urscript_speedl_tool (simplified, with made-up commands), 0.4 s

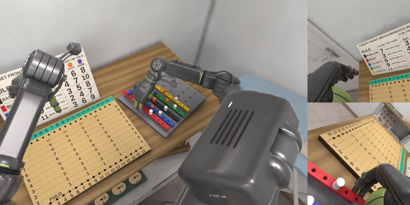R 14 926 652, 0 100 1, -68 1 -73, 13, tips 15 33 124, 24 61 125, 6 61 125, -10 40 61, -21 40 55. L -278 558 404, 0 100 0, 85 0 -52, 96, tips 15 12 123, 21 -106 124, 4 -106 125, -13 -107 122, -28 -104 102. Base. Camera 988, 6 81 59, 100 -7 0

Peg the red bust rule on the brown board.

right: speedl(in_tool([-0.007, 0.033, -0.072, 0.01, 0.02, 0.03]), a=5)
right: rq_move(255)
right: set_thumb([0.000, 0.000, 0.000])
right: set_index([0.000, 0.000, 0.000])
right: set_middle([0.000, 0.000, 0.000])
right: set_ring([0.000, 0.002, -0.006])
right: set_little([-0.001, -0.001, -0.006])
left: speedl(in_tool([0.000, 0.000, 0.000, 0.00, 0.00, 0.00]), a=5)
left: rq_move(0)
left: set_thumb([0.000, 0.000, 0.000])
left: set_index([0.000, 0.000, 0.000])
left: set_middle([0.000, 0.000, 0.000])
left: set_ring([0.000, 0.000, 0.000])
left: set_little([0.000, 0.000, 0.000])
set_base([0.000, 0.000, 0.000])
